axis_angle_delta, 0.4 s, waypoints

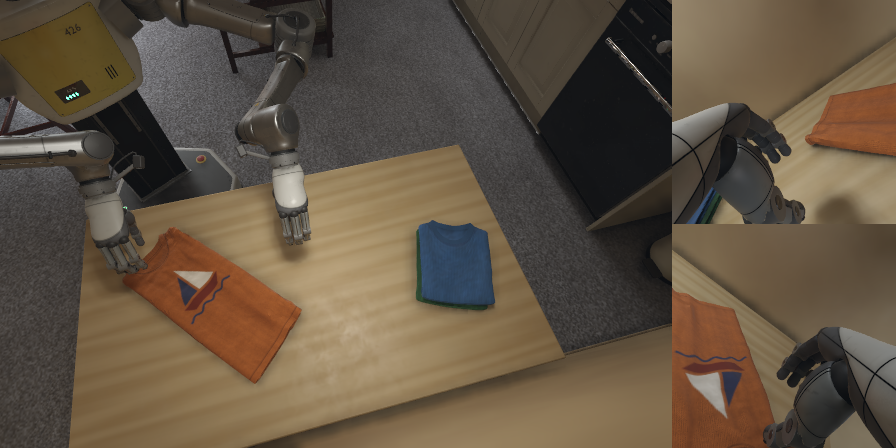R 574 -152 129, 21 -9 -97, 87 -44 23, 53, tips 13 16 134, 25 86 135, 7 86 135, -11 86 132. L 756 136 128, 20 -14 -97, -86 45 -24, 54, tips 13 -15 134, 25 -86 136, 6 -86 135, -11 -86 131. Base. Camera 1093 -34 871, -33 31 -89, 68 73 0

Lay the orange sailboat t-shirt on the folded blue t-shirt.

right position: 8.7 -0.9 -2.9; rotation: 0.24 0.22 0.95 27.8; gripper: 5.4; thumb: 0.0 0.0 0.0; index: 0.0 0.0 0.0; middle: 0.0 0.0 0.0; ring: 0.0 0.0 0.0
left position: -3.5 -10.1 -2.9; rotation: -0.17 0.34 0.93 23.0; gripper: 5.4; thumb: 0.0 0.0 0.0; index: 0.0 0.0 0.0; middle: 0.0 0.0 0.0; ring: 0.0 0.0 0.0
base: 0.0 0.0 0.0
